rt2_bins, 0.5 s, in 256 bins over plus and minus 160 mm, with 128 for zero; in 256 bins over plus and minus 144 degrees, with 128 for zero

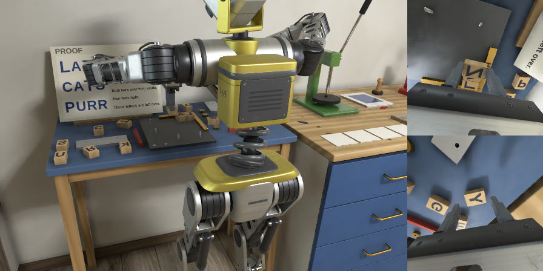R 449 -217 61, 0 0 -100, 76 -65 0, 66. L 418 115 78, 0 1 -100, 100 0 0, 49. Base. Camera -779 378 490, 87 -29 -41, -32 -95 1

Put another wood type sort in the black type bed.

0 128 128 128 128 128 128 102 128 128 117 128 128 128 165 128 128 128
